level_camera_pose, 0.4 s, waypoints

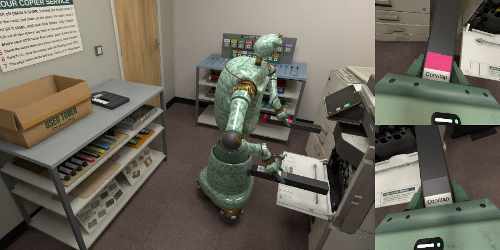R 548 935 1002, 64 72 -28, -40 0 -92, 62. L 814 931 1618, 62 74 -27, -41 0 -91, 62. Base. Camera 1629, 0 50 86, 100 0 0
R637734501564572472460500408062 L704733655562574473459500409062 B500500500

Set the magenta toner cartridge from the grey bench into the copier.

R663722528571565474466500406052 L693725619563571469456500410052
